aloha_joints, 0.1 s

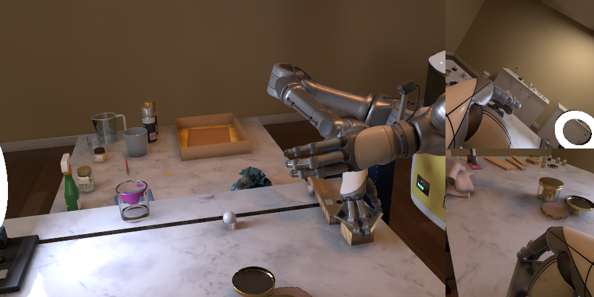R joints 98 53 -79 137 -101 46 -98, 318 32 989, -36 25 -90, 74 66 -12, 93, tips 10 -4 134, 26 107 137, 7 104 136, -11 47 60. L joints 58 80 -5 126 -121 77 -57, 572 240 1301, 69 -66 -30, -71 -70 -9, 104, tips 9 10 133, 25 -112 135, 6 -113 135, -11 -113 131. Torso joints 642. Camera 835 961 1619, -13 -92 -38, -98 17 -5
[1.018, 1.390, -0.094, 2.197, -2.115, 1.347, -0.987, 1.00, 0.009, 0.010, 0.133, 0.025, -0.112, 0.135, 0.006, -0.113, 0.135, -0.011, -0.113, 0.131, 1.711, 0.932, -1.386, 2.394, -1.764, 0.809, -1.712, 0.90, 0.010, -0.004, 0.134, 0.026, 0.107, 0.137, 0.007, 0.104, 0.136, -0.011, 0.047, 0.060, 0.642]

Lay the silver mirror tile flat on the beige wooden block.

[1.018, 1.390, -0.094, 2.197, -2.116, 1.348, -0.986, 1.00, 0.009, 0.010, 0.133, 0.025, -0.112, 0.135, 0.006, -0.113, 0.135, -0.011, -0.113, 0.131, 1.614, 0.989, -1.408, 2.350, -1.618, 0.669, -2.032, 0.75, 0.006, 0.008, 0.135, 0.025, 0.102, 0.137, 0.007, 0.099, 0.136, -0.011, 0.047, 0.060, 0.642]
